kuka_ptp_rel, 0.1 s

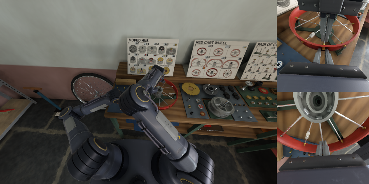R joints -59 77 -79 86 67 85 37, 480 -14 81, -15 24 -96, -86 -51 0, 2. L joints 53 93 87 123 -110 60 11, 456 30 62, 38 -65 -66, -86 -51 0, 13. Torso joints 480. Base. Head 5 52. Camera 48 8 679, 61 5 -79, 9 -100 0

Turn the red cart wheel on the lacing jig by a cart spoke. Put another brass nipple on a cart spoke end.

R: GRIP(0.0)
L: GRIP(13.0)
